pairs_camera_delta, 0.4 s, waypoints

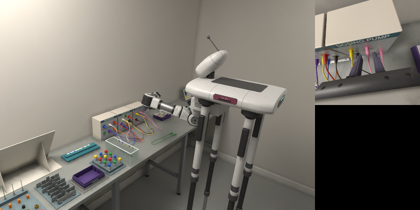R -133 51 2148, -56 58 60, 58 -25 78, 29. Base. Camera 966, 6 -93 -35

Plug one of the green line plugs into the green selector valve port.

position x=+50 y=-4 z=-34 rotation rx=-1.7 ry=-25.3 rz=-20.5
